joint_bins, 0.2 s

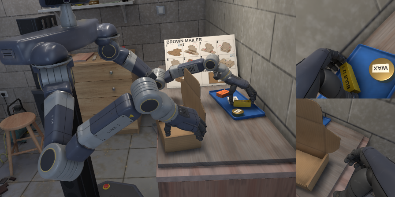R joints 56 61 -51 91 82 -89 6, 504 -222 981, -19 39 -90, 91 41 -2, 72, tips 15 4 124, 21 91 125, 4 90 125, -12 91 122, -27 92 108. L joints 24 53 -34 62 25 -61 6, 712 242 872, 16 -2 -99, -99 4 -16, 73, tips 15 -2 125, 21 -90 126, 4 -90 125, -12 -86 122, -27 -84 111. Torso joints 527. Base. Camera 616 -858 1390, -29 87 -41, 96 28 -9

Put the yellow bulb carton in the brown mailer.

128 128 128 128 128 128 128 192 128 128 128 128 128 128 128 128 128 128 128 128 128 128 128 146 115 135 160 157 119 98 153 128 128 128 128 128 128 128 128 128 128 128 128 128 128 128 128 128 128 128
